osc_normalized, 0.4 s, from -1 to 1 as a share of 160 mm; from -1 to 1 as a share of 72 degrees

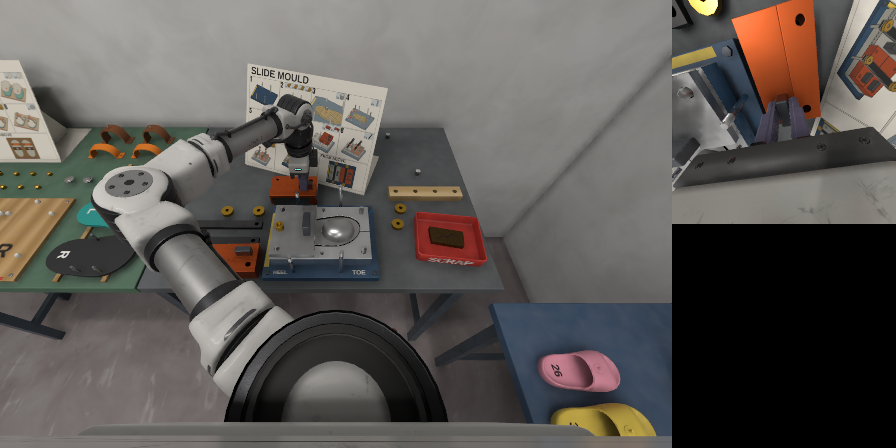R 793 93 45, 0 0 -100, 100 0 0, 16. Base. Head 0 54. Camera 244 0 611, 58 0 -81, 0 -100 0

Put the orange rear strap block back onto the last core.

[-0.098, -0.104, 0.515, 0.000, 0.000, 0.000, 1.00, 0.000, 0.000, 0.000, 0.000, 0.000]
